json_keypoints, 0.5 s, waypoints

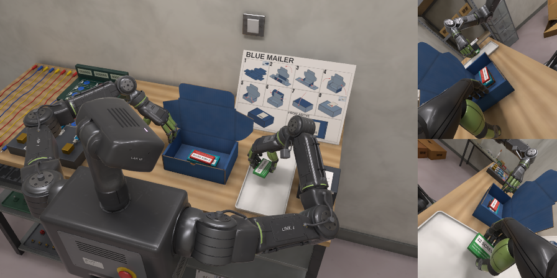R 493 -240 919, 0 0 -100, 9 100 1, 40, tips 16 13 125, 21 70 125, 3 67 125, -12 64 121, -27 65 109. L 515 144 939, 1 -3 -100, 4 100 -2, 76, tips 15 -1 124, 21 -92 125, 4 -92 125, -12 -93 121, -27 -92 108. Base. Camera -419 -379 1868, 70 25 -67, 31 -95 -3
{"right": {"points": [492.3, -240.2, 1038.9, 490.0, -269.7, 918.8, 495.7, -209.7, 919.1], "thumb": [15.8, 13.3, 124.6], "index": [21.2, 70.2, 125.2], "middle": [3.4, 67.0, 125.2], "ring": [-12.2, 64.5, 121.4], "little": [-27.2, 65.0, 109.4]}, "left": {"points": [513.3, 147.3, 1058.7, 516.8, 192.2, 937.6, 513.2, 96.3, 939.9], "thumb": [14.9, -1.4, 124.2], "index": [21.5, -92.4, 125.1], "middle": [4.2, -92.3, 125.0], "ring": [-12.4, -92.7, 121.4], "little": [-27.4, -92.4, 108.1]}, "base": [0.0, 0.0, 0.000]}

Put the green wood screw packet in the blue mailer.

{"right": {"points": [499.0, -195.7, 1068.9, 490.1, -216.8, 948.8, 508.9, -174.0, 949.0], "thumb": [15.3, 26.8, 123.2], "index": [21.1, 65.2, 124.2], "middle": [3.8, 60.9, 123.2], "ring": [-12.4, 61.7, 121.8], "little": [-27.3, 64.9, 109.4]}, "left": {"points": [514.6, 145.9, 1050.8, 515.9, 194.7, 931.0, 512.8, 98.0, 930.6], "thumb": [14.6, -1.4, 124.2], "index": [21.5, -93.3, 125.0], "middle": [4.7, -93.3, 126.2], "ring": [-12.3, -91.2, 121.3], "little": [-27.8, -93.6, 107.0]}, "base": [0.0, 0.1, 0.001]}
